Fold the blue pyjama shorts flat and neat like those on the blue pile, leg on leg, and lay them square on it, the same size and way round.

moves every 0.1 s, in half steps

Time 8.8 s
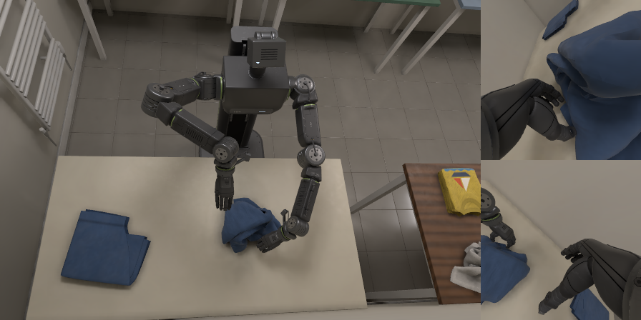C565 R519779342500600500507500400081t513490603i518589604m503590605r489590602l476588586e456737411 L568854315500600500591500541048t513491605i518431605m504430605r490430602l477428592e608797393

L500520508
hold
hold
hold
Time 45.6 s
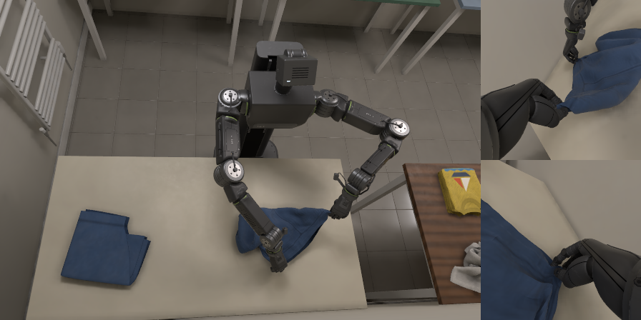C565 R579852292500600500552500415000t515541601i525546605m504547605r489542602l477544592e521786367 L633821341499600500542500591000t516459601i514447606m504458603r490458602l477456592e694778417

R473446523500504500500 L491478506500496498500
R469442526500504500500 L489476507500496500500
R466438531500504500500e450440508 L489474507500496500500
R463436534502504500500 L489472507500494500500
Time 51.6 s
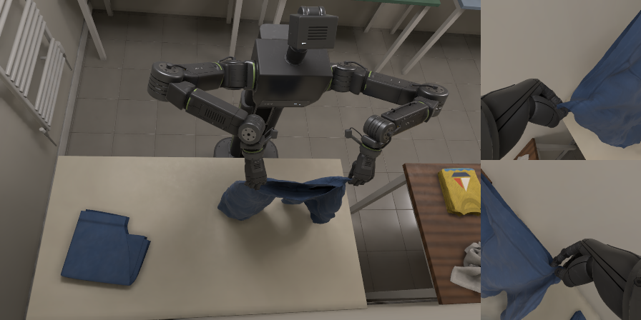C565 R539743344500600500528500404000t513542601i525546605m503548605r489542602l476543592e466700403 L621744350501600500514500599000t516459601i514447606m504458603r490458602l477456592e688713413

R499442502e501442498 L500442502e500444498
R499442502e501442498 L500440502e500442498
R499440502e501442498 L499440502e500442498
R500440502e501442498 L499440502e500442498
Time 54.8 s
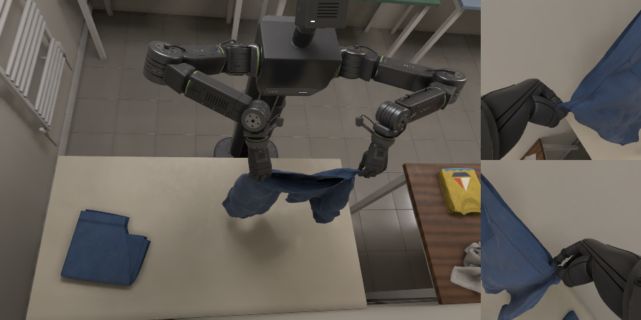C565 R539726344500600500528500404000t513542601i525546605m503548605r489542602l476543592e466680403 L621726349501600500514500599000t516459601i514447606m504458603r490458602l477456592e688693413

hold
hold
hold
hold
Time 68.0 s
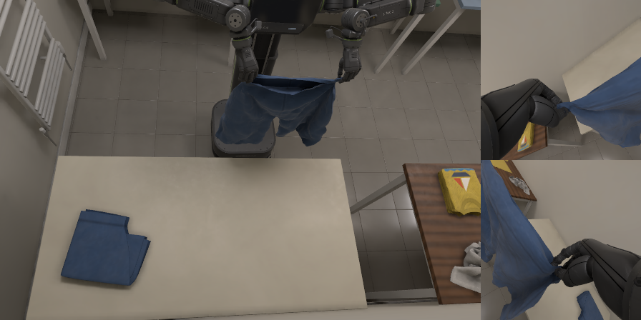C565 R532728435500600500545500411000t513542601i525546605m503548605r489542602l476543592e453686489 L617728441500600500478500598000t516459601i514447606m504458603r490458602l477456592e681682499

hold
hold
hold
hold
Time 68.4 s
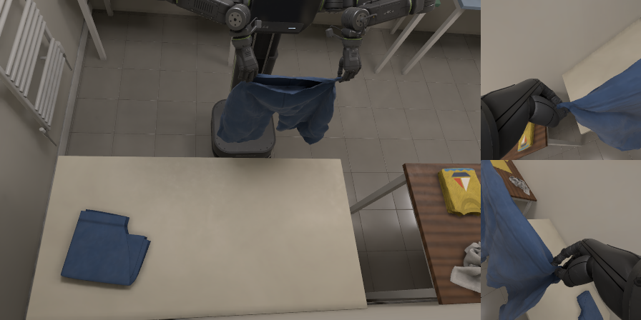C565 R532728435500600500545500411000t513542601i525546605m503548605r489542602l476543592e453686489 L617728441499600500478500598000t516459601i514447606m504458603r490458602l477456592e681682499

hold
hold
R499498506 L499498506
hold
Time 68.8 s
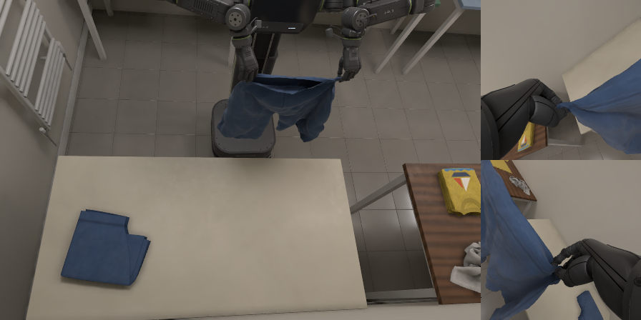C565 R532728435500600499545499411000t513542601i525546605m503548605r489542602l476543592e453686489 L617728442500600500478500598000t516459601i514447606m504458603r490458602l477456592e681682499

hold
hold
R500504500 L502502500
R500512502e501512498 L502510501e500514498
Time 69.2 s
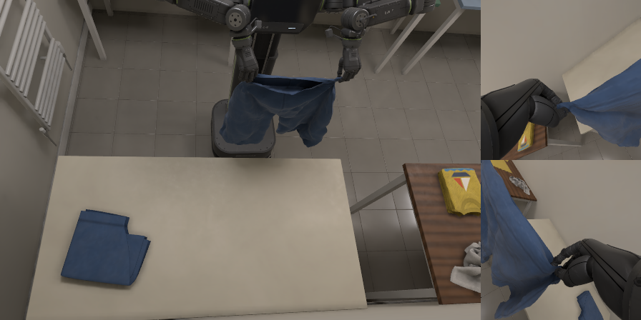C565 R532728435500600500545500411000t513542601i525546605m503548605r489542602l476543592e453686489 L617728442500600500478500598000t516459601i514447606m504458603r490458602l477456592e681682499

R499522502e501524498 L500522502e500526500
R499534502e500538500 L501534504e500538500
R499544502e500546500 L500544502e500548498
R499554502e500554498 L500556502e501554498
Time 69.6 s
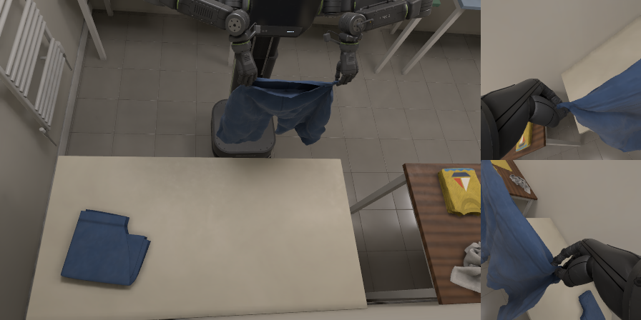C565 R532735435500600500545500411000t513542601i525546605m503548605r489542602l476543592e453691489 L617734442500600500478500598000t516459601i514447606m504458603r490458602l477456592e681687499

R499562502e500558498 L500562502e501558496
R499562502e499558496 L500562502e501558498
R500558502e500556498 L502558501e501556498
R500554502e501554498 L502554501e500556498
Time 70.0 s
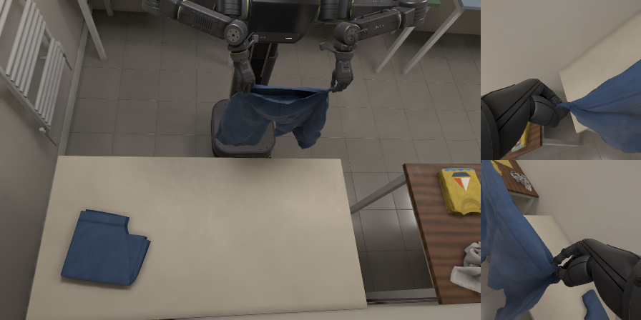C565 R532744435500600500545500411000t513542601i525546605m503548605r489542602l476543592e452701488 L617744442499600500478500598000t516459601i514447606m504458603r490458602l477456592e681696498

R500552502e502554500 L503554503e500556500
R499554502e500556500 L501554504e500558500
R499554502e500558500 L501554504e500558498
R499552502e500556500 L500552502e500556498
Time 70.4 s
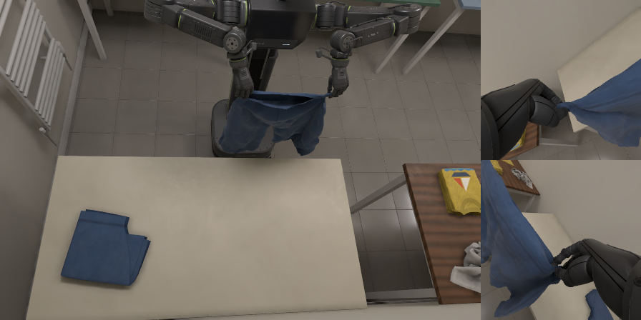C565 R532754435500600500545500411000t513542601i525546605m503548605r489542602l476543592e452710488 L617754442499600500478500598000t516459601i514447606m504458603r490458602l477456592e681706499

R499554502e500556498 L500554502e500556498
R499552502e502554500 L500552502e500554498
R500554502e501554498 L500554502e500556498
R500550502e502554500 L500550502e500556500
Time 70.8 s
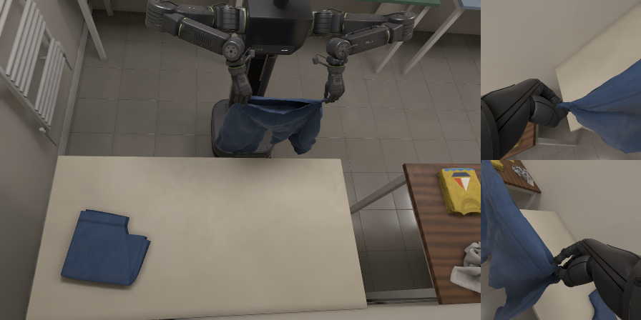C565 R532762435500600500545500411000t513542601i525546605m503548605r489542602l476543592e452719488 L617762442499600500478500598000t516459601i514447606m504458603r490458602l477456592e681715498

R500552502e502556500 L502552501e500558500
R499556502e500558500 L502556501e500560500
R499558502e500560498 L502558501e500560498
R499556502e500558498 L500556502e500558498
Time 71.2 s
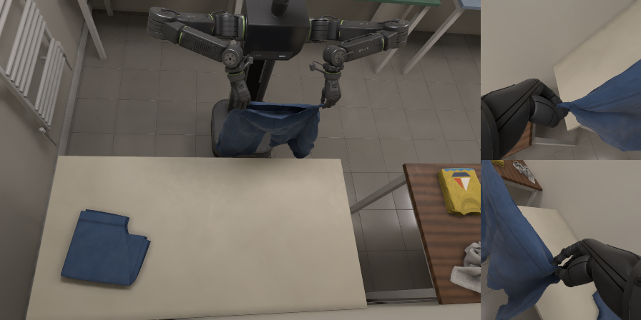C565 R532773435500600500545500411000t513542601i525546605m503548605r489542602l476543592e453729488 L617773442499600500478500598000t516459601i514447606m504458603r490458602l477456592e681724499

R499552502e500556498 L500552502e500556498
R499552502e500554500 L500552502e500556498
R500552502e502554500 L501552504e500556500
R500554502e502556500 L501554504e500558500
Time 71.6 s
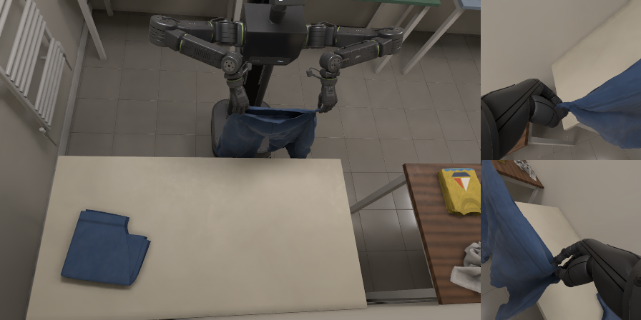C565 R532781435500600500545500411000t513542601i525546605m503548605r489542602l476543592e452738488 L617780442499600500478500598000t516459601i514447606m504458603r490458602l477456592e681733498

R500556500e501558498 L500556502e500558500
R498554500e500558500 L502554501e500558500
R498546500e500554500 L502546501e500554500
R499536502e500546502 L502536501e500546502
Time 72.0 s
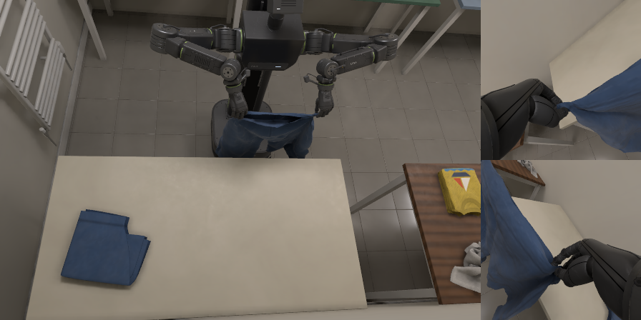C565 R532791435500600500545500411000t513542601i525546605m503548605r489542602l476543592e453747488 L617790442499600500478500598000t516459601i514447606m504458603r490458602l477456592e681743499

R499524502e502532500 L500524502e500534500
hold
hold
hold
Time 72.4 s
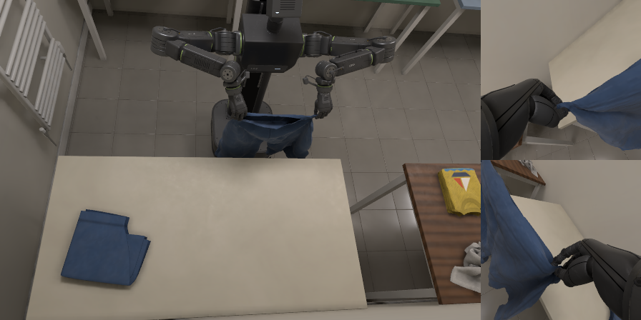C565 R532793435500600500545499411000t513542601i525546605m503548605r489542602l476543592e453751489 L617793442499600500478500598000t516459601i514447606m504458603r490458602l477456592e681747499

hold
hold
hold
hold
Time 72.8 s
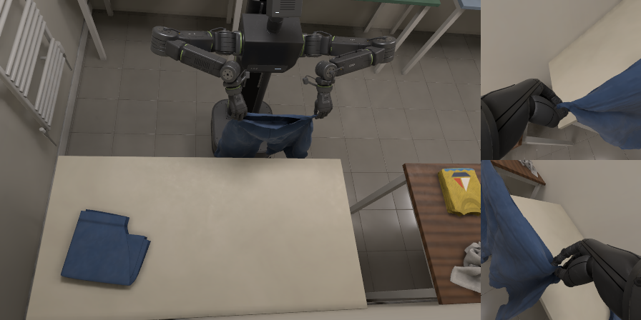C565 R532793435500600500545500411000t513542601i525546605m503548605r489542602l476543592e453751489 L617793442499600500478500598000t516459601i514447606m504458603r490458602l477456592e681747499

hold
hold
hold
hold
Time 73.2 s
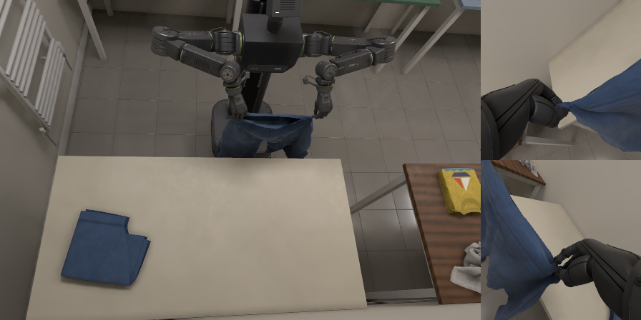C565 R532793435500600500545500411000t513542601i525546605m503548605r489542602l476543592e453751489 L617793442499600500478500598000t516459601i514447606m504458603r490458602l477456592e681747499

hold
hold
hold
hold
